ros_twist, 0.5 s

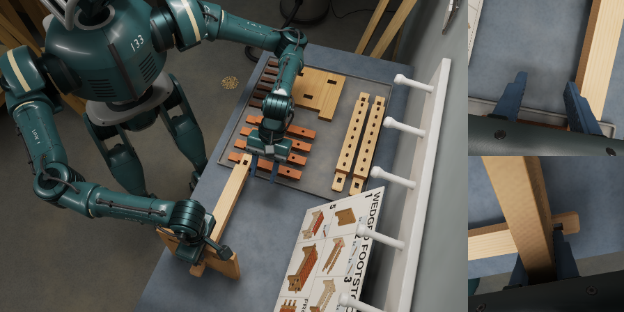R 580 -34 960, 1 0 -100, 62 -79 1, 18. L 476 206 946, 28 -37 -89, -78 -62 1, 45. Base. Camera 888 -50 1863, -47 20 -86, 50 87 -7

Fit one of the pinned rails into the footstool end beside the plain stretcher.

right_twist: {linear: {x: 0.000, y: 0.000, z: 0.000}, angular: {x: 0.00, y: 0.00, z: 0.00}}
right_gripper: {position: 0.000}
left_twist: {linear: {x: -0.016, y: 0.238, z: -0.007}, angular: {x: 0.01, y: 0.02, z: 0.00}}
left_gripper: {position: 0.045}
cmd_vel: {linear: {x: 0.000, y: 0.000}, angular: {z: 0.000}}
